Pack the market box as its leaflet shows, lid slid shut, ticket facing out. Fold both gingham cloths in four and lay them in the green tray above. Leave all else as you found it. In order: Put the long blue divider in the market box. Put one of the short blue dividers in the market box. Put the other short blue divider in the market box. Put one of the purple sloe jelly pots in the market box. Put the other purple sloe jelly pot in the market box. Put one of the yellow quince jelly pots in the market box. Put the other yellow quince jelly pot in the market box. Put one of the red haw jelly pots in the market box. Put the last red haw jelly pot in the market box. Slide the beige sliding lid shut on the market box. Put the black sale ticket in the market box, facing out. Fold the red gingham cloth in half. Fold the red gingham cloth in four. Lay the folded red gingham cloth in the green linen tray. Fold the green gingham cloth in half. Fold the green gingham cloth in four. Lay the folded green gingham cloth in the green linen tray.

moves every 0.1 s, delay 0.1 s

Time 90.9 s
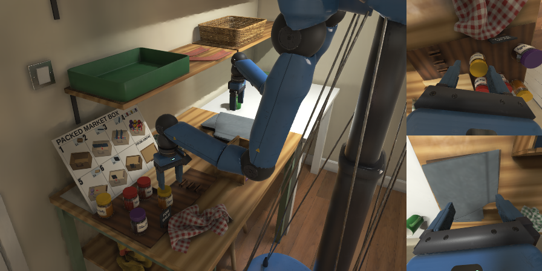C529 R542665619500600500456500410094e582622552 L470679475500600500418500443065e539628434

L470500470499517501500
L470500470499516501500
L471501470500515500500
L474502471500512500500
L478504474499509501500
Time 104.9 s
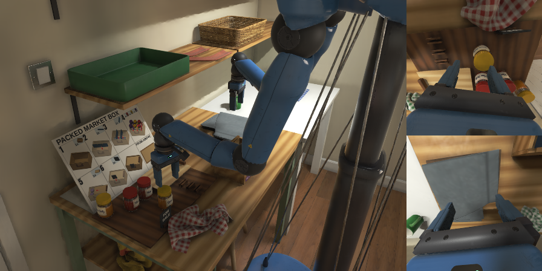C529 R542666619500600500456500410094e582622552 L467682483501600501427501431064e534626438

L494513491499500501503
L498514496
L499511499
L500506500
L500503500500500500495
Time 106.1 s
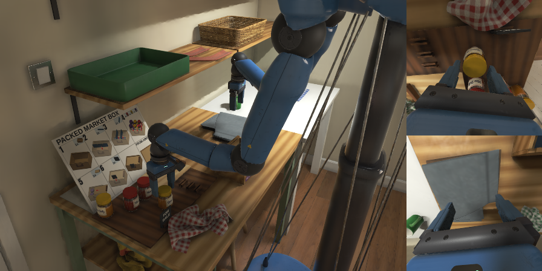C529 R542666619500600500456500410094e582622552 L465689480500600500427500431062e532626438

L500499500500500500460
L500499500500500500490
L500499500500500500490
L500499500500500500490
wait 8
L501498499
hold
hold
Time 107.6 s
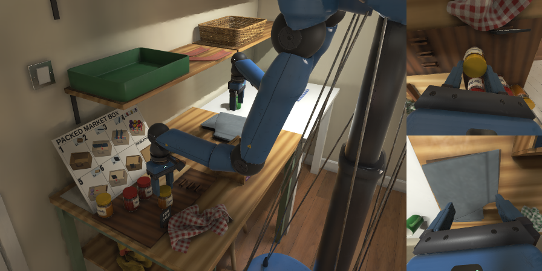C529 R541666619500600500456500410094e582622552 L465689479500600500427500431049e533626438

hold
L500496500
L501491501
L503485503
L506479505
L512475508
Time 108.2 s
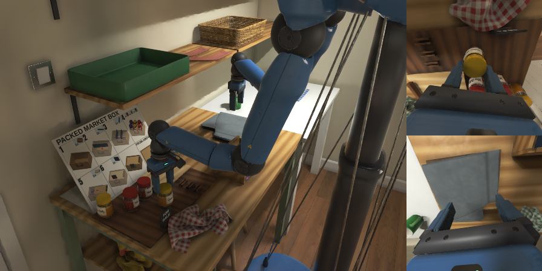C529 R541666619500600500456500410094e582622552 L465685480500600500427500431049e533626438

L517473511
L520474514
L522476516
L525480518500502500500
L528485520500503500500
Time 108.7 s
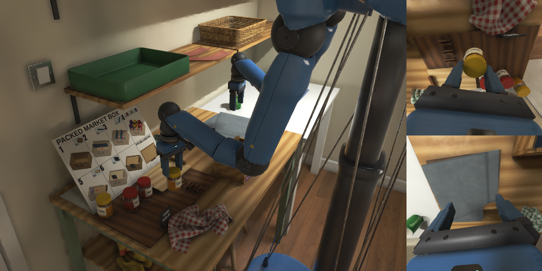C529 R542666619500600500456500410094e582622552 L474671487500600500427500431049e536627438

L531489521500504500500
L533491522501504500500
L534493523501504499500
L534493523500505499500
L533493524500505500500
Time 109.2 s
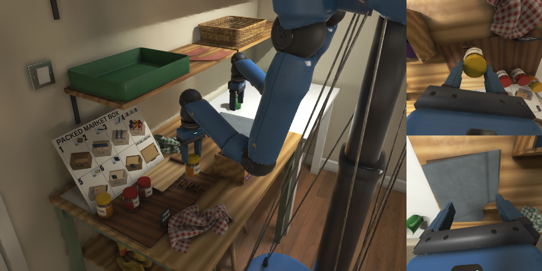C529 R542666619500600500456500410094e582622552 L492665499500600500423500437049e541627439

L533494524500505500500
L534496524500504499500
L534498524500504499500
L533498524501504500500
L532498525501504500500
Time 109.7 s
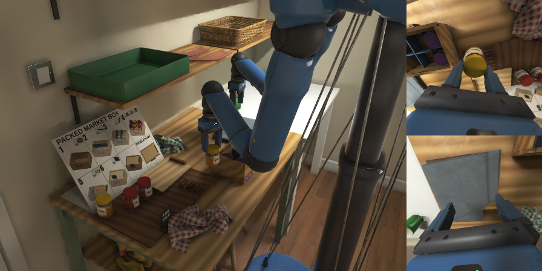C529 R542666619500600500456500410094e582622552 L510663512500600499417499444049e543627444

L533499524500504499500
L533499524500503499500
L533499525500503500500
L533499525500504500500
L533498525501504500500
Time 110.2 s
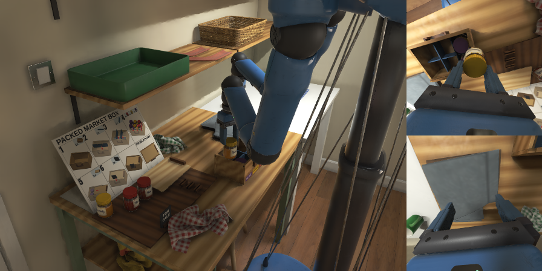C529 R542666619500600500456500410094e582622552 L528663526500600499414499449049e546625452

L527498520501503499500
L514499510
L503499502
L500499499500500500500
hold
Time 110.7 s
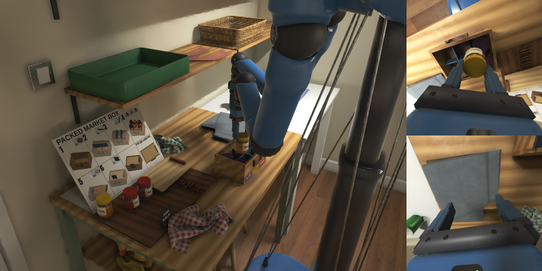C529 R542666619500600500456500410094e582622552 L539663535500600500412500453049e548623458

hold
R499500499 L499499499 B500500499
R496500499500499500500 L498499498500499500500 B500500496
R494500498 L497499497 B500500494
R491499497500498500500 L496499497500498500500 B500500492
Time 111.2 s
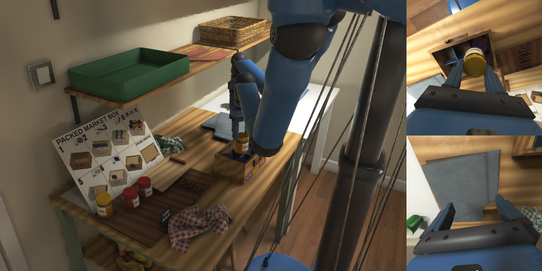C529 R541666619500600500456500410094e582622552 L539663535500600500412500453049e548623458

R489499496500498500500 L495499496500498500500 B500500490
R487499495500498500500 L494499495500498500500 B500500488
R485500494500497500500 L493499494500497500500 B500500485
R483500494500496500500 L492499494500496500500 B500500483
R481499493500496500500 L492499493500496500500 B500500482
